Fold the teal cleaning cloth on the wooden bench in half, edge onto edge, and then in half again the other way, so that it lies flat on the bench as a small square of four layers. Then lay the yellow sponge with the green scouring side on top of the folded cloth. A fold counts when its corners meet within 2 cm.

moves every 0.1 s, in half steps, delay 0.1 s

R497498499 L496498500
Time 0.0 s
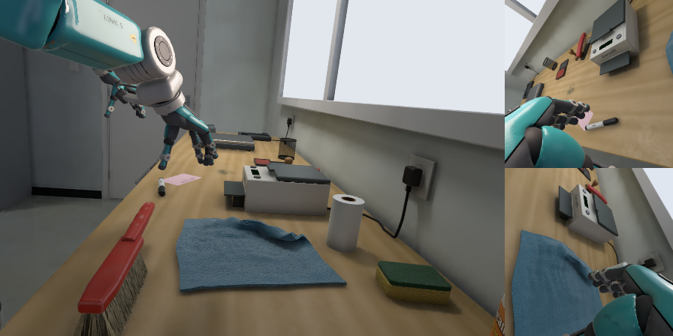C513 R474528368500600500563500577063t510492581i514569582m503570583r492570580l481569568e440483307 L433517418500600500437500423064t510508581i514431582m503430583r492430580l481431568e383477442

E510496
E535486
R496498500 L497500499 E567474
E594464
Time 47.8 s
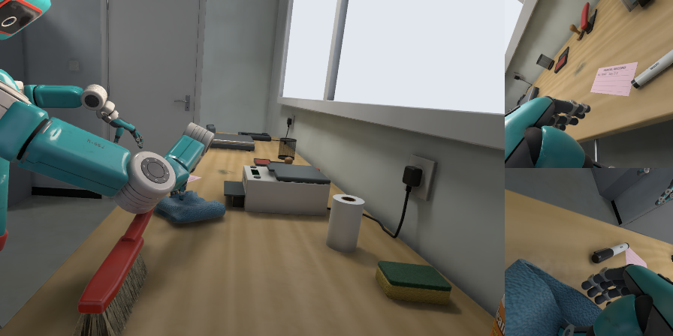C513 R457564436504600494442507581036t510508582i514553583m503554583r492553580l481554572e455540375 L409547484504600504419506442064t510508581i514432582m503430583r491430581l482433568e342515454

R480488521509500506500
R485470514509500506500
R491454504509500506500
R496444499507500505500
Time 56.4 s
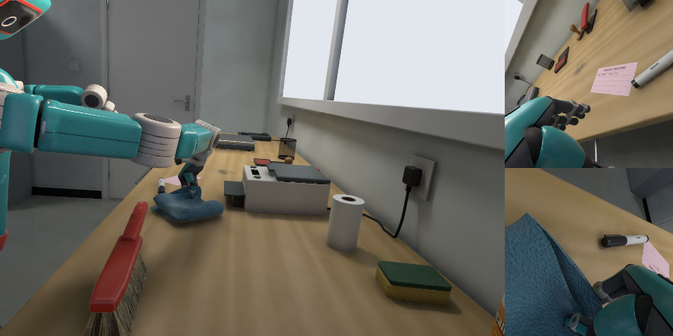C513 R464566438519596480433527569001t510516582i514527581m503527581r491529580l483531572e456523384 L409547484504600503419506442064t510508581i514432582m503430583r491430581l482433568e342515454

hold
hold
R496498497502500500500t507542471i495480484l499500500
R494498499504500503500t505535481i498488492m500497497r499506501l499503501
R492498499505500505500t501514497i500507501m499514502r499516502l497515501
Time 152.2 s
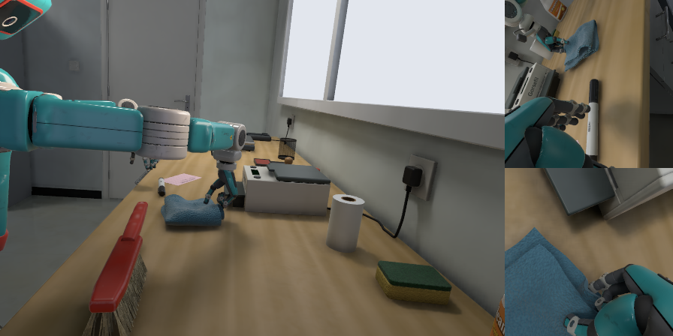C513 R481563420440579486577561518010t510517582i510545582m504529549r494527543l486526539e462518374 L422557474500600500417500556064t510508581i514432582m503430583r491430581l482433568e366522454

Rt500504500i500496500
R498500498t500504500i500496500
Rt500505500i500496500
Rt500505500i500496500
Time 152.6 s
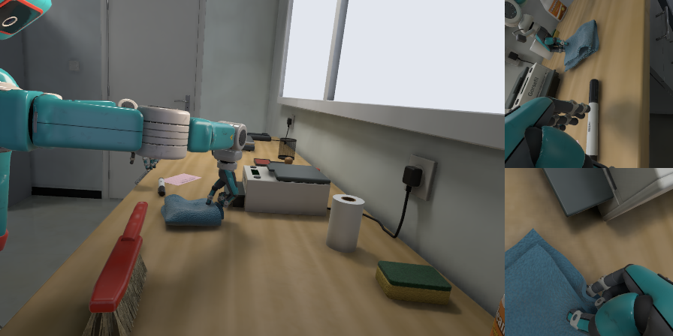C513 R481563420440579486577561518003t510522582i510541583m504529549r494527543l486526539e462518374 L422557474500600500417500556064t510508581i514432582m503430583r491430581l482433568e366522454

Rt500506500i500495500
Rt501507500i501494500
R495494495t501508499i501493499
R494490497t500509498i501492498
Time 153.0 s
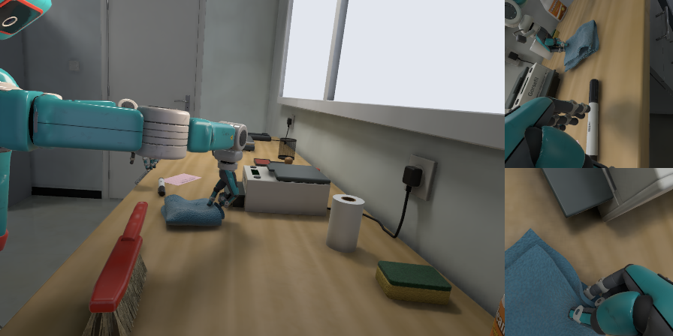C513 R481563421440579486577562518000t509524583i510539584m504529549r494527543l486526539e462518375 L422557474500600500417500556064t510508581i514432582m503430583r491430581l482433568e366522454

R493484497t501508498i501493498
R492478499t501515496i502489497
R490474498t502521493i503483493m500500498r500500498l500500498
R490474498t503525490i504479490
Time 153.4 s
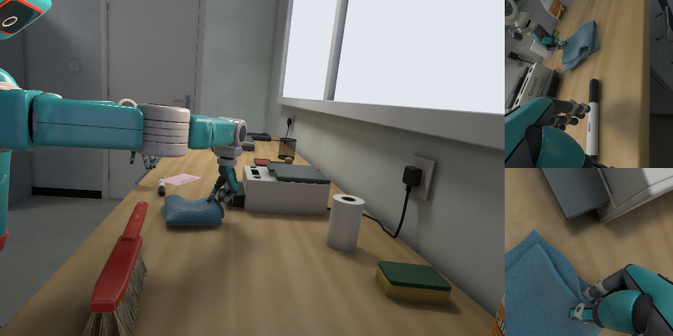C513 R481560421440579486577561518000t509525584i510539584m504529549r494527543l486526539e462517374 L422557474500600500417500556064t510508581i514432582m503430583r491430581l482433568e366522454

R491476496i504478490m500500498e497482504
R491478496m500500498r500500498l501500498e497482504
R491480496m500500498e497492504
R493486497m500500498r500500498
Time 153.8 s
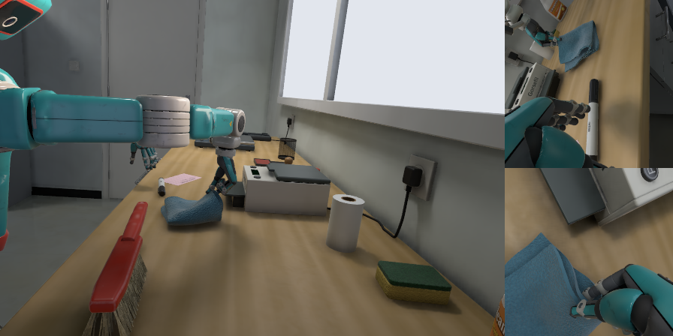C513 R480556421440579486577561518000t509527583i510539584m504530547r494527541l486526537e463513373 L422557474500600500417500556064t510508581i514432582m503430583r491430581l482433568e366522454

R495492495m500500498r500500498l500500498
Rm500500498
Rm500500498r500500498
Rm500500498r500501499l500501499
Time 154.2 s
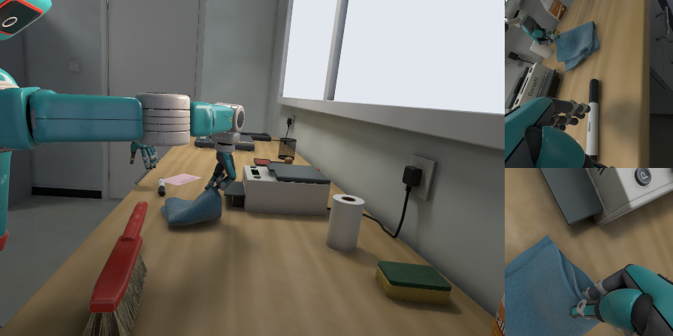C513 R479554421440579486577561518000t509527583i510539584m504530545r494527539l486526535e463513373 L422557474500600500417500556064t510508581i514432582m503430583r491430581l482433568e366522454

hold
R497498495m500500498
R498496491r499501499
R496492487
R497492483
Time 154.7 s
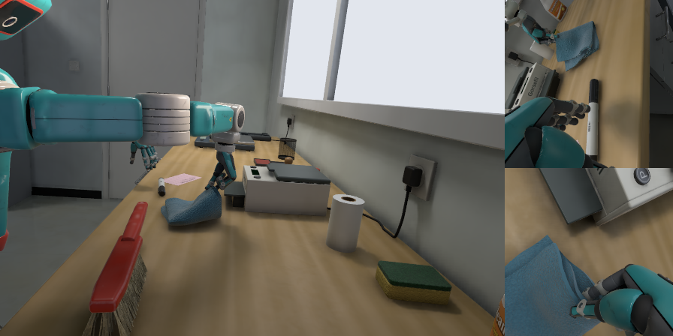C513 R479553420440579486577561518000t509526583i510539584m504530542r494528537l486527534e463512372 L422557474500600500417500556064t510508581i514432582m503430583r491430581l482433568e366522454

R499492482
R499494482
R499494484
R499496486
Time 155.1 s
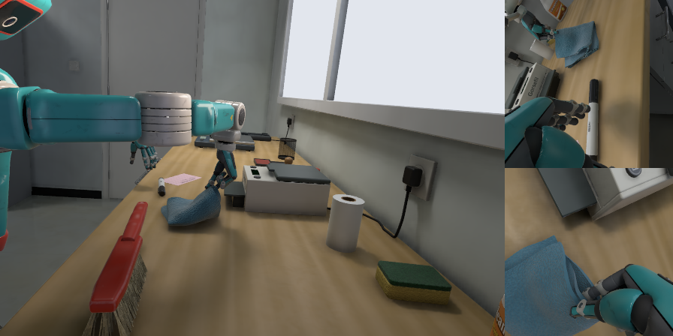C513 R480552417440579486577561518000t509526583i510539584m504530542r493528537l486527534e464512369 L422557474500600500417500556064t510508581i514432582m503430583r491430581l482433568e366522454

R498498489
R498498491
hold
hold
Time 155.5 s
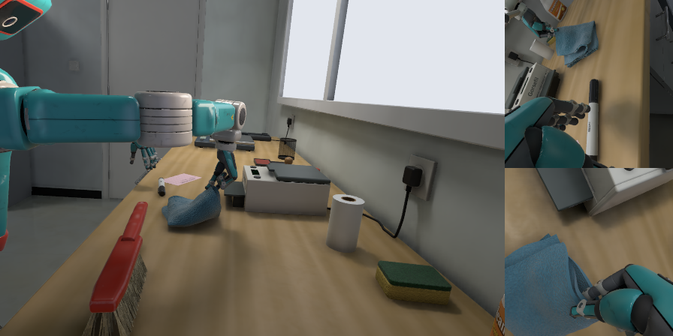C513 R480552415440579486577561518000t509526583i510539584m504530542r493528537l486527534e465512367 L422557474500600500417500556064t510508581i514432582m503430583r491430581l482433568e366522454

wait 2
R496502497
R494508497
R494512499
R494516499
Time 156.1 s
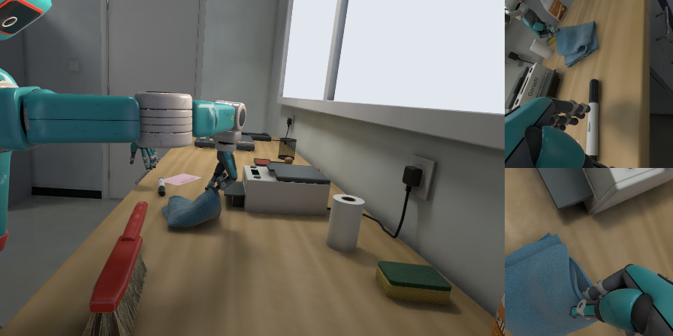C513 R480553415440579486577561518000t509526583i510539584m504530542r493528537l486527534e465512367 L422557474500600500417500556064t510508581i514432582m503430583r491430581l482433568e366522454

R494518499
R496518499
R496518499
R496516499
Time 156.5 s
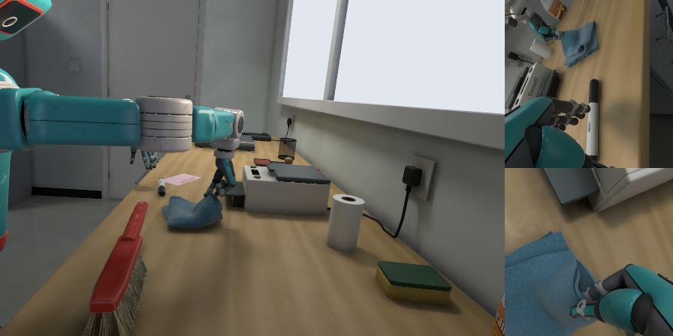C513 R480557415440579486577561518000t509526583i510539584m504530542r493528537l486527534e465514367 L422557474500600500417500556064t510508581i514432582m503430583r491430581l482433568e366522454

R496510499
R496506497
hold
R496500497
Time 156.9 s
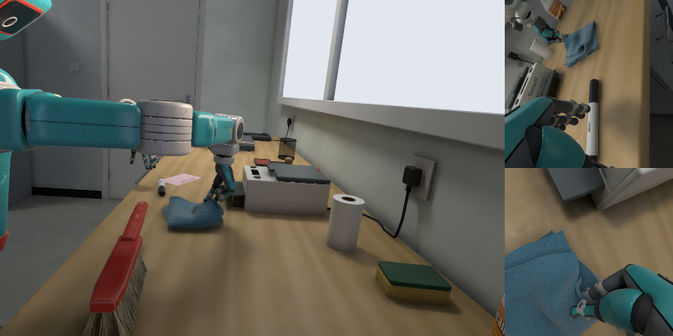C513 R480559416440579486577561518000t509526583i510539584m504530542r493528537l486527534e465515367 L422557474500600500417500556064t510508581i514432582m503430583r491430581l482433568e366522454

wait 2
R496494497
R494488499
R494482499
R494478499
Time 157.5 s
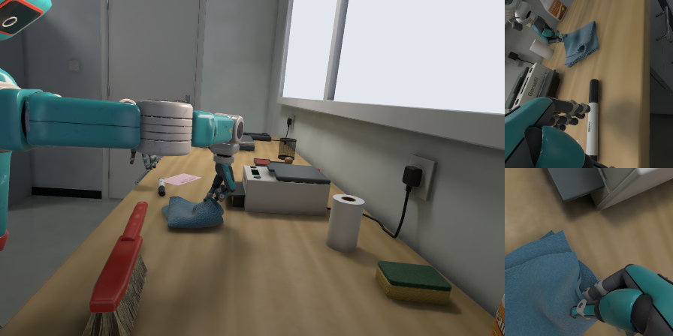C513 R479559416440579486577561518000t509526583i510539584m504530542r493528537l486527534e465515367 L422557474500600500417500556064t510508581i514432582m503430583r491430581l482433568e366522454

R492476500
R491478502
R491482506
R488486508
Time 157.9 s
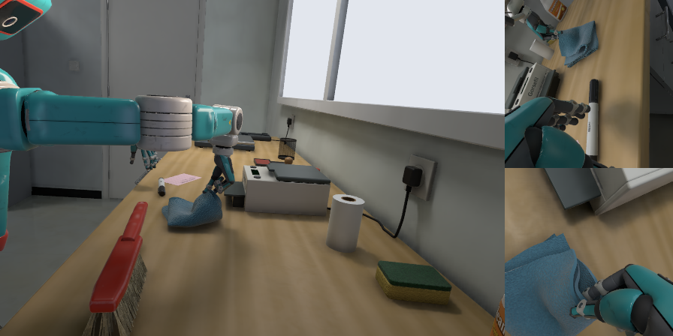C513 R479554416440579486577561518000t509526583i510539584m504530542r493528537l486527534e465513368 L422557474500600500417500556064t510508581i514432582m503430583r491430581l482433568e366522454

R488490508
R491494504
R493496503
hold
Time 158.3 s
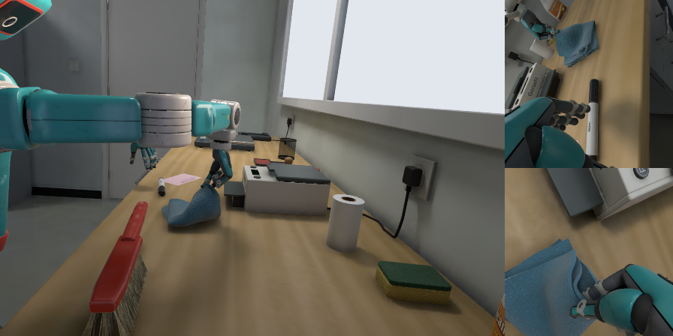C513 R477552418440579486577561518000t509526583i510539584m504530542r493528537l486527534e464512369 L422557474500600500417500556064t510508581i514432582m503430583r491430581l482433568e366522454

hold
hold
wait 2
R499500496
R501500492
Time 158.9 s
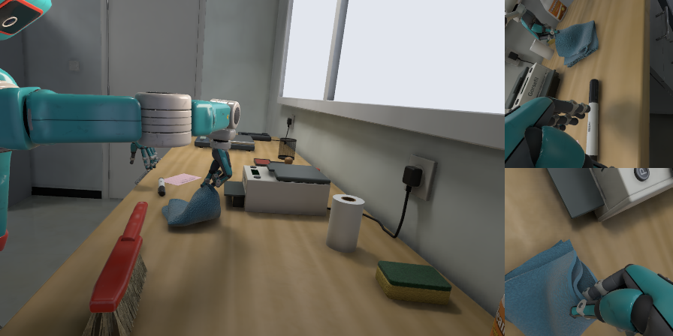C513 R477552419440579486577561518000t509526583i510539584m504530542r493528537l486527534e464512370 L422557474500600500417500556064t510508581i514432582m503430583r491430581l482433568e366522454

R507500487
R509502485
R511510486
R510516488
